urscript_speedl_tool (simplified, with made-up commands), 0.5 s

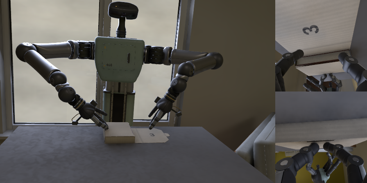R -129 379 1016, 75 65 14, -19 1 98, 6, tips 0 -13 144, 23 102 129, 0 11 146, -23 103 129. L 97 365 1042, -48 87 -4, -9 -10 -99, 63, tips 0 41 145, 23 -100 132, 0 -40 147, -23 -102 129. Base. Camera 1255, 1 19 98, 100 -7 0

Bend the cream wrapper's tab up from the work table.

right: speedl(in_tool([0.002, -0.001, 0.003, 0.00, 0.00, 0.00]), a=5)
right: rq_move(234)
right: set_thumb([0.000, -0.003, 0.000])
right: set_index([0.000, 0.000, 0.000])
right: set_middle([0.000, 0.002, 0.002])
right: set_ring([0.000, 0.000, 0.000])
left: speedl(in_tool([0.153, -0.006, -0.036, 0.28, 0.80, 0.80]), a=5)
left: rq_move(125)
left: set_thumb([0.000, 0.000, 0.000])
left: set_index([0.000, 0.000, 0.000])
left: set_middle([0.000, 0.000, 0.000])
left: set_ring([0.000, 0.000, 0.000])
set_base([0.000, 0.000, 0.000])
